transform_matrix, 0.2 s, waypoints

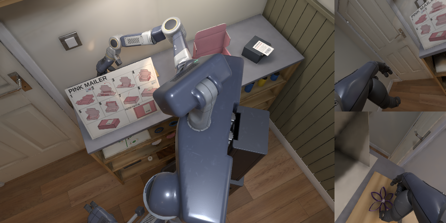R 578 -368 909, -5 7 -100, 84 55 -1, 51, tips 15 2 124, 16 92 125, 6 44 74, -10 40 66, -21 39 60. L 341 291 986, 41 -14 -90, -85 29 -44, 65, tips 15 -7 124, 24 -87 125, 6 -86 125, -10 -40 66, -22 -39 60. Base. Camera 27 303 1961, 15 -45 -88, -97 -24 -4
right matrix: -0.543 0.838 -0.053 0.578 0.835 0.546 0.069 -0.368 0.087 -0.007 -0.996 0.909; gripper: 0.051; thumb: 0.015 0.002 0.124; index: 0.016 0.092 0.125; middle: 0.006 0.044 0.074; ring: -0.010 0.040 0.066; little: -0.021 0.039 0.060
left matrix: -0.317 -0.853 0.414 0.341 -0.948 0.286 -0.137 0.291 -0.001 -0.436 -0.900 0.986; gripper: 0.065; thumb: 0.015 -0.007 0.124; index: 0.024 -0.087 0.125; middle: 0.006 -0.086 0.125; ring: -0.010 -0.040 0.066; little: -0.022 -0.039 0.060
base: 0.000 0.000 0.000

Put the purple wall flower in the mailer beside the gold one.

right matrix: -0.542 0.839 -0.047 0.577 0.836 0.544 0.070 -0.368 0.084 -0.002 -0.996 0.910; gripper: 0.052; thumb: 0.015 0.001 0.124; little: -0.021 0.038 0.059
left matrix: -0.317 -0.853 0.415 0.340 -0.948 0.285 -0.139 0.291 0.000 -0.437 -0.899 0.986; middle: 0.006 -0.086 0.126; little: -0.021 -0.039 0.060
